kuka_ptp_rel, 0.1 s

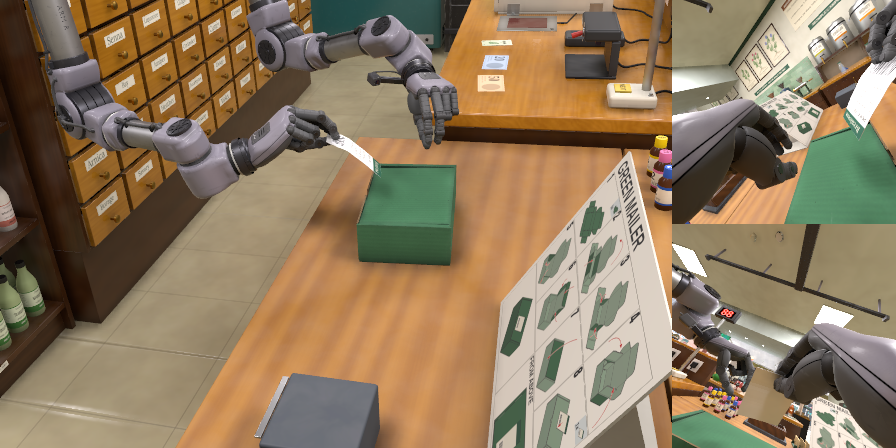R joints 2 -1 95 107 -46 -92, 534 -30 1031, 61 72 -33, 28 19 94, 0, tips 15 42 123, 21 52 125, 5 55 125, -12 43 56, -28 40 51. L joints 17 0 90 50 -51 -46, 633 124 995, 43 -40 -81, -66 46 -59, 18, tips 15 -30 124, 22 -63 125, 5 -63 125, -11 -40 66, -27 -37 60. Torso joints 571. Base. Camera 1309 -858 1504, -59 63 -49, 75 66 -6

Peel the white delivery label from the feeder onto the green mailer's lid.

R: PTP_REL {A1 2.06, A2 -0.94, A3 -3.15, A4 0.08, A5 0.19, A6 -1.59}
R: GRIP(0.4)
L: PTP_REL {A1 0.15, A2 -0.12, A3 -0.36, A4 0.01, A5 0.11, A6 -0.14}
